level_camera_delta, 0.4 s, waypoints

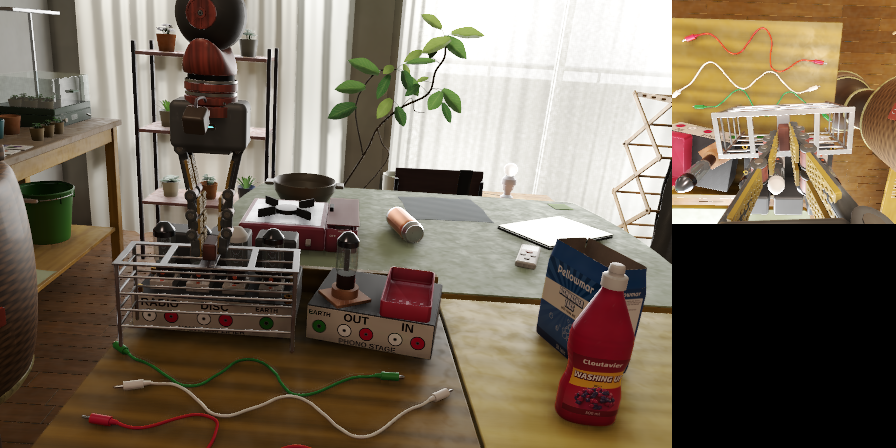R -149 260 711, -1 100 0, -100 -1 -4, 17. Base. Camera 445, 2 31 95, 100 -6 0

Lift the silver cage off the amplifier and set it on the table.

R500516501500500499483 B500500500
